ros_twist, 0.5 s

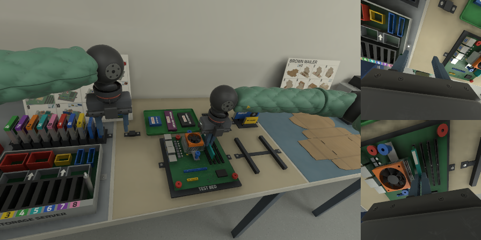R 629 -44 882, -1 -1 -100, 0 -100 1, 5. L 633 302 984, 0 0 -100, 11 -99 0, 60. Base. Camera 208 247 1380, 72 -27 -64, -23 -96 14

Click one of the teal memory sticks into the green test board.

right_twist: {linear: {x: 0.000, y: 0.000, z: -0.008}, angular: {x: 0.00, y: 0.00, z: 0.00}}
right_gripper: {position: 0.000}
left_twist: {linear: {x: -0.001, y: 0.000, z: 0.000}, angular: {x: 0.00, y: 0.00, z: 0.00}}
left_gripper: {position: 0.060}
cmd_vel: {linear: {x: 0.000, y: 0.000}, angular: {z: 0.000}}
